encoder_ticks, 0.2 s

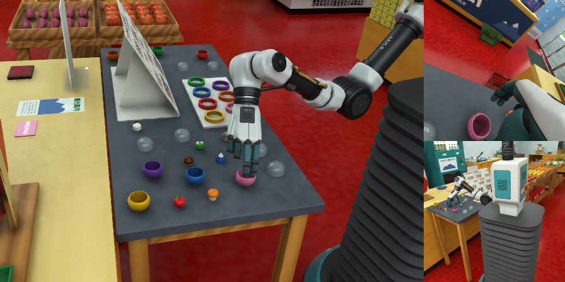R joints 39 -2 85 31 -100 -50, 570 -122 890, 0 0 -100, 47 89 0, 66, tips 15 7 124, 24 87 125, 6 87 125, -10 40 66, -21 39 59. Torso joints 341. Base. Camera 1020 545 1463, -39 -74 -55, -90 43 5
2489,2025,3015,2399,909,1480,66,15,7,124,24,87,125,6,87,125,-10,40,66,-21,39,59,341,0,0,2048

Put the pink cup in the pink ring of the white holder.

2481,2029,3005,2400,923,1470,66,15,6,124,24,87,125,6,88,125,-10,40,65,-21,39,59,341,0,0,2048
